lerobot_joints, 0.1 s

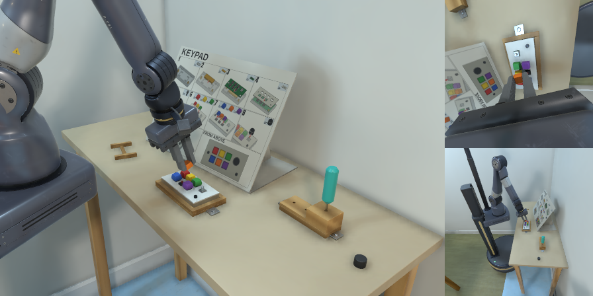R joints 51 30 125 39 12 21, 296 -237 889, 27 -12 -96, -90 31 -29, 18. Torso joints 533. Camera -389 -670 1308, 81 40 -43, 45 -89 1
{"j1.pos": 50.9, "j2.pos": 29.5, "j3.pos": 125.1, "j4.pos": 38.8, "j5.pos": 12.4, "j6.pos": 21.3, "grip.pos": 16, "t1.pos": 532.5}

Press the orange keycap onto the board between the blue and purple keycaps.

{"j1.pos": 50.5, "j2.pos": 31.1, "j3.pos": 127.2, "j4.pos": 58.8, "j5.pos": 9.7, "j6.pos": 5.3, "grip.pos": 8, "t1.pos": 532.5}
